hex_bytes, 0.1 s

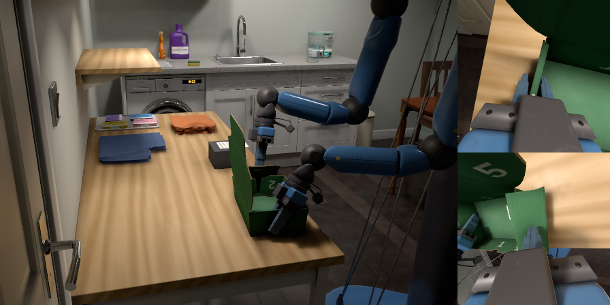R 108 524 1320, -11 94 -33, -22 30 93, 0. L 129 598 1040, -50 83 -27, -25 16 96, 24. Base. Camera 626, 0 34 94, 100 -1 0

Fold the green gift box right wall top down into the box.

7FC7F98007F38057FCFFF800800800800800800C05800800800
